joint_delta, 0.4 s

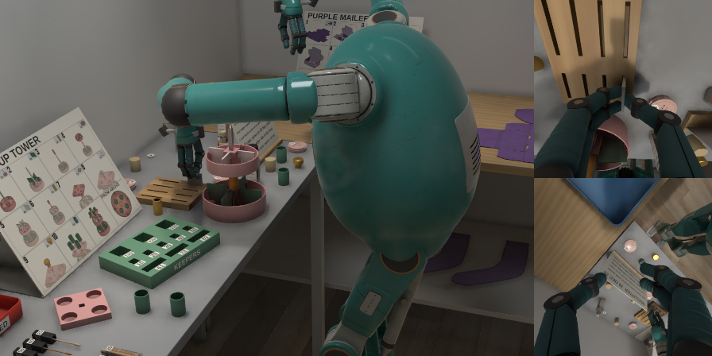R joints 97 100 -60 122 116 -100 -87, 338 -330 307, -1 0 -100, -72 69 1, 46, tips 0 -32 145, 12 31 147, -12 31 147. L joints 92 33 -81 82 -90 82 -24, 482 35 54, -7 1 -100, -1 -100 -1, 0, tips 0 8 144, 12 -7 146, -12 -7 146. Torso joints 468. Base. Camera -414 1702 914, 35 -84 -42, -93 -37 -4

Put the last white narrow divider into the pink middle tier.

R500501500500500500499501t500500500i500500500m500500500 L561522538531550562466500t500476486i500519491m500519490 B500500500
